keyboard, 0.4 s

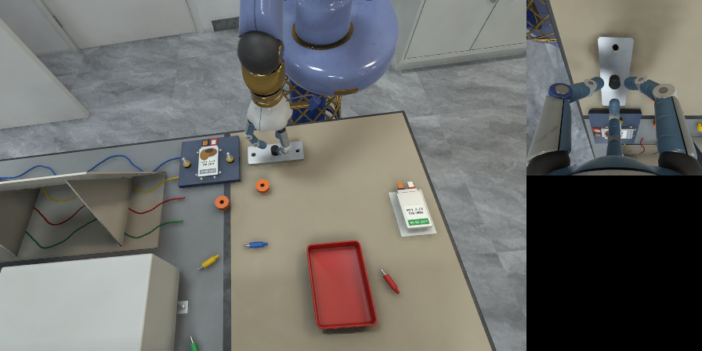R -42 568 406, 0 100 -1, -44 -1 -90, 35, tips 0 -26 146, 22 13 146, -22 13 146. Base. Camera 620, -10 87 49, 99 12 0

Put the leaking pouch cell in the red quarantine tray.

> r2 w1 z15 thumb 0 -9 2 index 7 4 2 middle -7 4 3
